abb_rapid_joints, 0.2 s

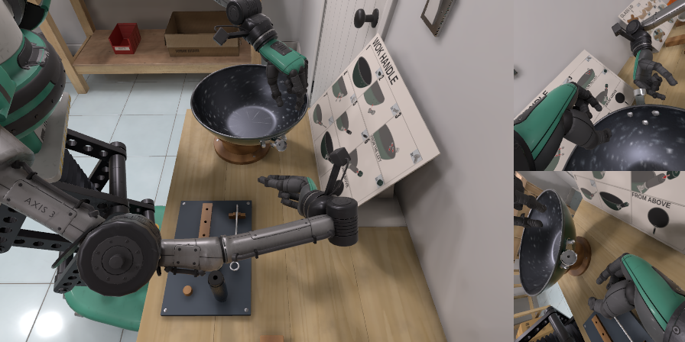R joints 48 38 -36 53 105 -96 14, 480 -223 109, -69 68 -24, 65 44 -62, 15, tips 15 26 125, 14 69 127, 6 44 74, -10 40 66, -22 39 59. L joints 96 23 -104 80 102 -25 -3, 572 -88 196, 8 -28 -96, -55 79 -28, 21, tips 15 -22 125, 15 -73 125, 6 -44 74, -10 -40 66, -21 -39 60. Torso joints 304. Base. Camera 341 -603 646, 17 60 -78, 96 -29 -1
T_ROB_R: MoveAbsJ [48.5,37.9,-36.0,52.7,104.8,-95.9,14.1], vmax, fine, tool0;
T_ROB_R: g_MoveTo 15.3;
T_ROB_R: Set_thumb [15.3,26.0,124.6];
T_ROB_R: Set_index [14.2,69.0,126.7];
T_ROB_R: Set_middle [5.8,43.6,74.3];
T_ROB_R: Set_ring [-9.8,40.1,65.9];
T_ROB_R: Set_little [-21.6,39.3,59.2];
T_ROB_L: MoveAbsJ [96.1,23.0,-103.5,80.2,102.4,-24.8,-3.3], vmax, fine, tool0;
T_ROB_L: g_MoveTo 21.5;
T_ROB_L: Set_thumb [14.9,-21.6,124.5];
T_ROB_L: Set_index [15.4,-72.5,125.4];
T_ROB_L: Set_middle [6.3,-43.7,74.2];
T_ROB_L: Set_ring [-9.9,-40.2,66.2];
T_ROB_L: Set_little [-21.4,-39.2,60.0];
Set_torso [303.7];
Set_base [0.0,0.0,0.0];

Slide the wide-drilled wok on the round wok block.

T_ROB_R: MoveAbsJ [47.0,42.2,-37.2,60.0,104.8,-92.6,8.7], vmax, fine, tool0;
T_ROB_R: g_MoveTo 15.2;
T_ROB_R: Set_thumb [15.4,26.1,124.6];
T_ROB_R: Set_index [12.9,69.8,126.5];
T_ROB_R: Set_middle [6.2,43.4,73.7];
T_ROB_R: Set_ring [-9.9,40.2,65.3];
T_ROB_R: Set_little [-21.4,39.3,59.3];
T_ROB_L: MoveAbsJ [99.4,21.3,-107.4,79.1,98.9,-25.3,6.0], vmax, fine, tool0;
T_ROB_L: g_MoveTo 21.7;
T_ROB_L: Set_thumb [15.1,-21.4,124.5];
T_ROB_L: Set_index [15.1,-73.0,125.5];
T_ROB_L: Set_middle [6.2,-44.1,73.9];
T_ROB_L: Set_ring [-10.5,-40.2,65.9];
T_ROB_L: Set_little [-21.0,-38.5,59.5];
Set_base [0.1,0.0,0.0];
